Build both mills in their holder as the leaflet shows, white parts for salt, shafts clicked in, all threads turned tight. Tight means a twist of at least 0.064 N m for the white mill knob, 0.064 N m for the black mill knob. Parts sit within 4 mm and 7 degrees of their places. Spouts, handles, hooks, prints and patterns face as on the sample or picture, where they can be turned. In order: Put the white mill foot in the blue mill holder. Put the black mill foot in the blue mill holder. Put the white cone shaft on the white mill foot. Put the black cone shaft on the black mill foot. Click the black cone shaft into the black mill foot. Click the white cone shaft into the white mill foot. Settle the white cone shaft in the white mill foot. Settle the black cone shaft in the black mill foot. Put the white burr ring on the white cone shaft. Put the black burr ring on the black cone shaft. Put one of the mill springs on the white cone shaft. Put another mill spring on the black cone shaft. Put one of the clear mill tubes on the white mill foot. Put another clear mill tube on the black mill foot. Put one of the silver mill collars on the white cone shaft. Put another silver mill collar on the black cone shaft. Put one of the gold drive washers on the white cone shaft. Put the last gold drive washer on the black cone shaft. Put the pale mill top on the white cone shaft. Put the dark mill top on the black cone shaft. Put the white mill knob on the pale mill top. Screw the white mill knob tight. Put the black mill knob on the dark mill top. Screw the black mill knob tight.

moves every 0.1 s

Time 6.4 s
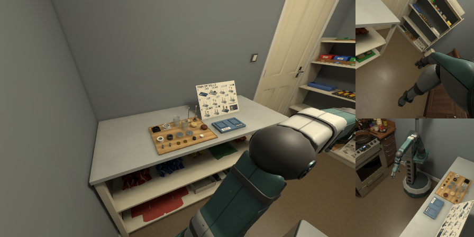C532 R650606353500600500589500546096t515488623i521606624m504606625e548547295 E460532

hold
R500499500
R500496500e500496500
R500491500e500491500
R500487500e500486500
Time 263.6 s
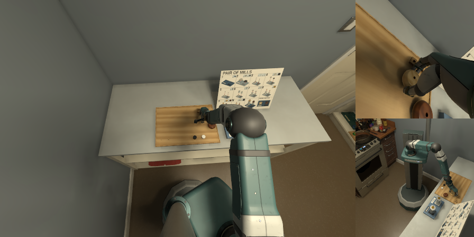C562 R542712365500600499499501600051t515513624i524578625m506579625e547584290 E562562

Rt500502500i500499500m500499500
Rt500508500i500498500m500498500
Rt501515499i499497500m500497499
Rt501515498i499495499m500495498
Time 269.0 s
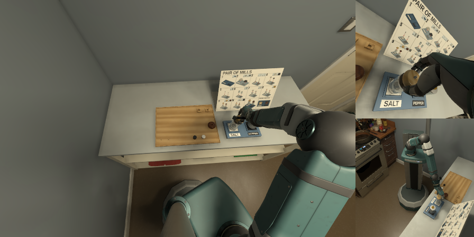C562 R595682348500600500535500594048t515515624i524577625m506578625e570558271 E562562

Rt500499500i500501500m500501500
Rt501497500i500503500m499503500
Rt500495500i500505500m500505500
Rt500491500i500511500m500510500
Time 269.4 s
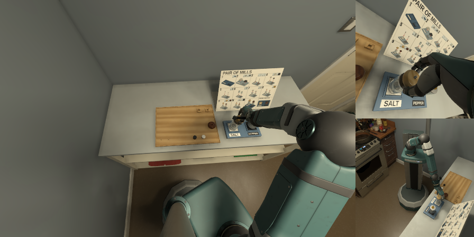C562 R595682348500600500535500594056t515511625i524581625m506582625e570558271 E562562

Rt500493500i500509500m500508500
Rt500496500i500505500m500505500
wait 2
R500499500
R500493500
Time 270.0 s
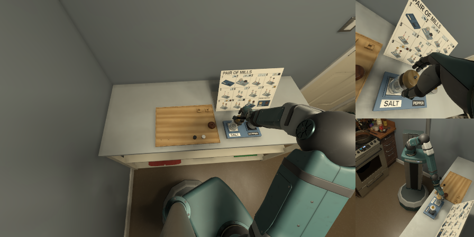C562 R595682348500600500535500594068t515505625i524588625m506589625e570558271 E562562

R498486500500499500500
R489480500500498500500
R478480501500496500500
R465494503500493500500
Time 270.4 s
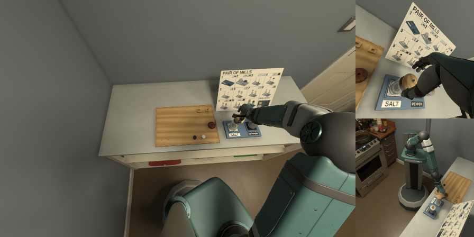C562 R590675348500600500532500595068t515505625i524588625m506589625e567553268 E562562

R457513503500491500500
R455528503500491500500
R457534503500492500500
R458536503500492500500
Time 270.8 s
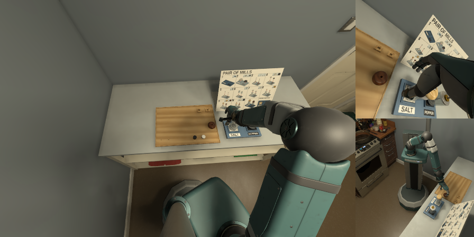C562 R573684349500600500520500598068t515505625i524588625m506589625e561557273 E562562

R460536503500492500500
R465533502500493500500
R472528502501495501500
R483520501
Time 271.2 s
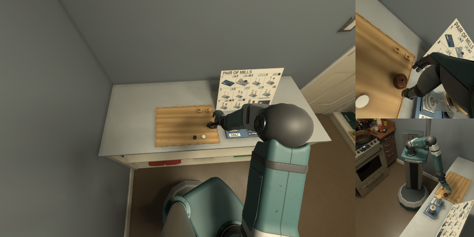C562 R559698349500600500510500599068t515505625i524588625m506589625e555566281 E562562

R493513500500499500500
hold
R499501500
hold
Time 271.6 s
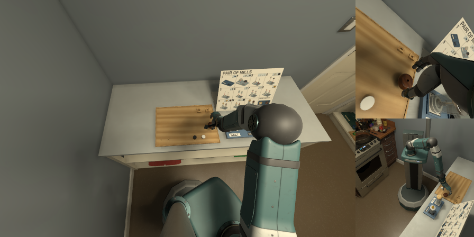C562 R557701350500600500509500600068t515505625i524588625m506589625e555569283 E562562

hold
hold
R501504501
R503509502500501500500
R504516504
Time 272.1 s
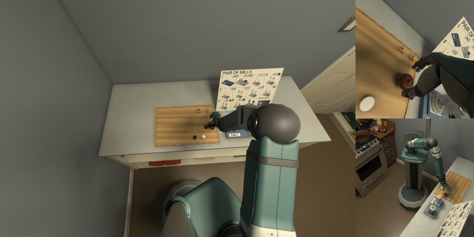C562 R557703350500600500510500600068t515505625i524588625m506589625e555571284 E562562

R503520504
R502519502
R501516500
R501511500
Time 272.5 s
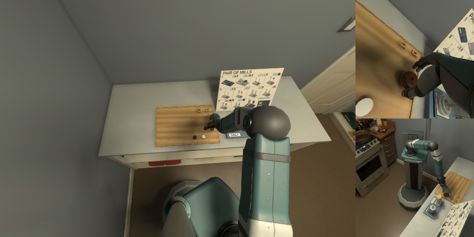C562 R558711351500600499510501599068t515505625i524588625m506589625e556577287 E562562

R500507500
hold
hold
hold
hold
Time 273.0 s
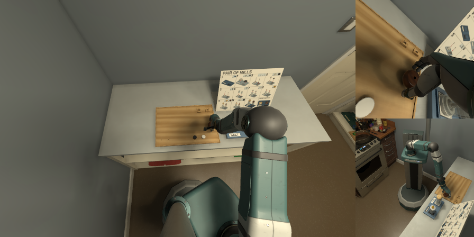C562 R558713351500600500510500599068t515505625i524588625m506589625e556579288 E562562

hold
Rt500505500i500495500m500495500
hold
Rt500505500i500495500m500495500
Rt500504500i500495500m500495500
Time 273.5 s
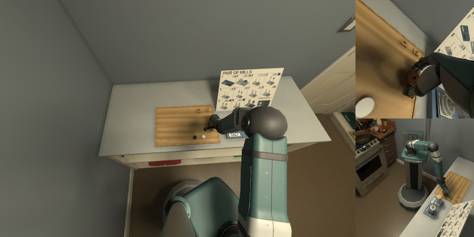C562 R558713351500600500510500599059t515510625i524583625m506584625e556579288 E562562

Rt500504500i500495500m500495500
Rt500504500i500495500m501495500
Rt500504500i500495500m501495500
Rt500504500i500495500m500495500
Rt499500500i500499500m500499500
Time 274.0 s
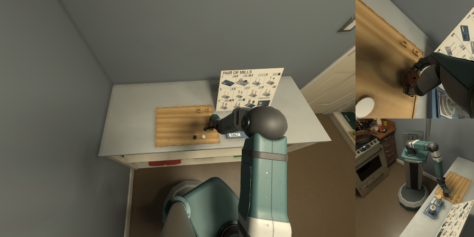C562 R558713351500600500510500599050t515513625i524577626m507578626e556579288 E562562

Rt500506499i500498499m500498499
Rt500511499i499496500m500496499
Rt501515498i499495499m500494498
R501496500t501513498i499494499
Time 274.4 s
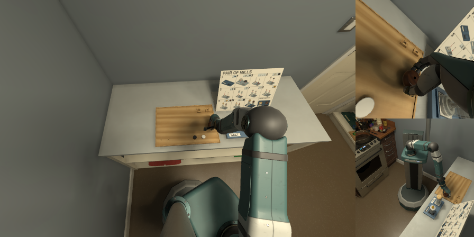C562 R558713351500600500510500599048t515514624i524577626m507578625e556579288 E562562

R501489500t501514498i499492499m500492498
R505477499500501500500
R512465499500503500500
R520456499500504500500
